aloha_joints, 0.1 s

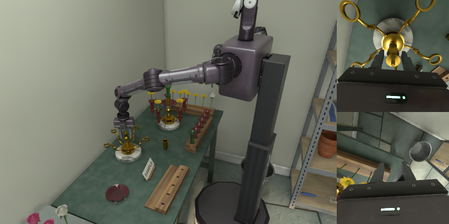R joints 102 84 -126 104 -66 -4 -20, 374 -446 191, 0 0 -100, -78 -62 0, 44. L joints 84 36 -120 54 -59 15 -123, 578 366 137, -1 1 -100, -82 -57 0, 44. Torso joints 852. Base. Camera -299 1187 984, 49 -71 -51, -83 -56 -3
[1.465, 0.635, -2.095, 0.935, -1.037, 0.257, -2.142, 0.40, 1.786, 1.466, -2.199, 1.807, -1.160, -0.074, -0.355, 0.40, 0.852, 0.000, 0.000, 0.000]

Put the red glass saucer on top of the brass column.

[1.527, 0.672, -2.087, 1.000, -1.087, 0.248, -2.137, 0.40, 1.786, 1.467, -2.199, 1.808, -1.160, -0.074, -0.355, 0.40, 0.852, 0.000, 0.000, 0.000]
